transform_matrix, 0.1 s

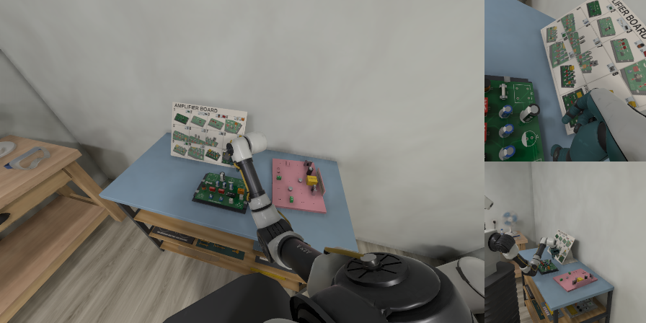R 575 -244 108, 2 0 -100, 98 18 2, 20, tips 15 22 124, 15 72 125, 6 43 74, -10 40 66, -21 40 59. Base. Head -26 41. Camera 85 -39 636, 65 -33 -68, -43 -90 1
matrix: -0.180 0.984 0.015 0.575 0.984 0.180 0.003 -0.244 0.000 0.016 -1.000 0.108; gripper: 0.020; thumb: 0.015 0.022 0.124; index: 0.015 0.072 0.125; middle: 0.006 0.043 0.074; ring: -0.010 0.040 0.066; little: -0.021 0.040 0.059
base: 0.000 0.000 0.000
head: -0.450 0.720

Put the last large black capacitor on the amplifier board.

matrix: 0.124 0.992 0.015 0.555 0.992 -0.124 -0.001 -0.300 0.001 0.015 -1.000 0.107; ring: -0.010 0.041 0.066
head: -0.448 0.721
